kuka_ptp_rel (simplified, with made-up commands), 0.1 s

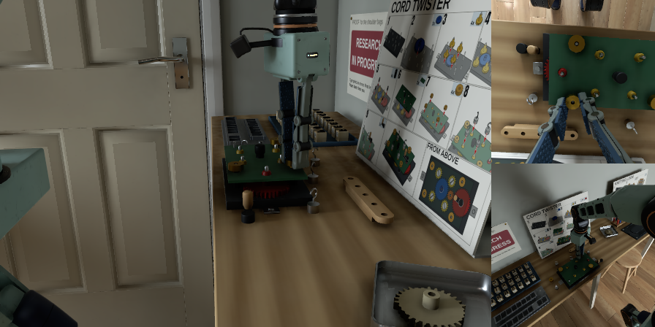R joints -29 29 -32 99 19 57 152, 526 48 67, 1 1 -100, -32 95 1, 22. Torso joints 283. Base. Camera 401 -610 261, 7 95 -30, 100 -8 -2

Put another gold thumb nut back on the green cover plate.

PTP_REL {A1 0.30, A2 0.06, A3 0.09, A4 -0.09, A5 0.32, A6 0.13, A7 -0.06}
GRIP(34.4)
